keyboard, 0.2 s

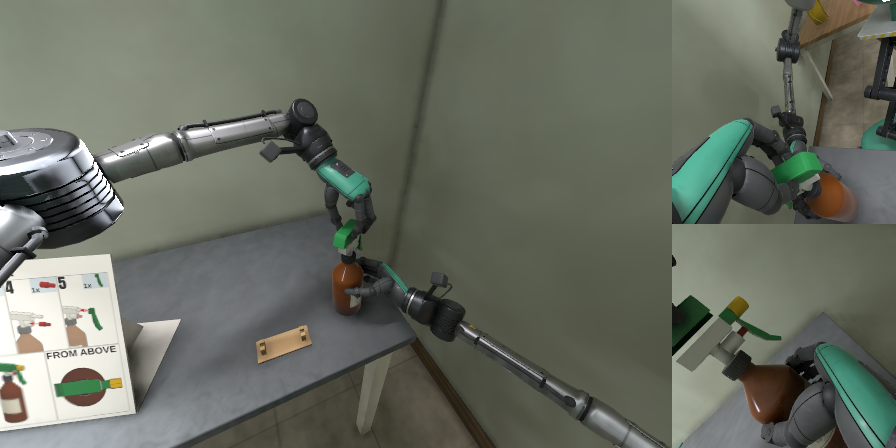R 32 430 377, -100 8 3, 3 -1 100, 66, tips 15 7 124, 21 88 125, 4 88 125, -12 88 122, -28 84 109. L 24 280 373, 5 100 -6, -86 8 50, 20, tips 15 -29 124, 24 -63 125, 6 -64 125, -10 -43 56, -22 -41 51. Base. Camera 1397, 0 58 81, 100 0 0

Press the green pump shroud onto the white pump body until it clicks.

R> x15 L> a1 k1 l1 x15
